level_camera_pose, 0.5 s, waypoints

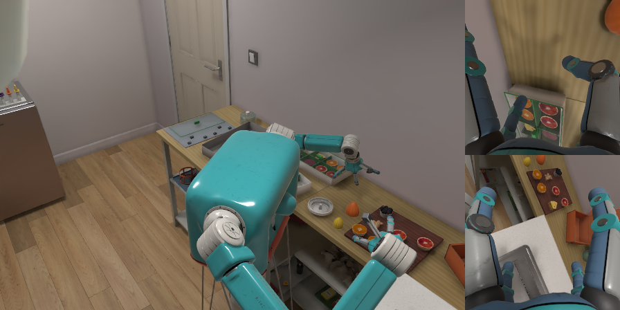R 377 762 727, 26 64 72, 93 4 -37, 126, tips 0 -73 123, 72 0 123, 0 72 123, -72 0 123. L 533 1049 1430, 30 92 23, -14 29 -95, 66, tips 0 40 123, 95 0 110, 0 -40 123, -96 0 108. Base. Camera 1172, -2 54 84, 100 3 0
R594691432526564572593504463126t500500500i500500500m500500500r500500500 L633762607530592523486529405066t500500500i500500500m500500500r500500500 B500500500

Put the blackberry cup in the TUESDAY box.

L648764581529595513434530431066i502500499r501500500
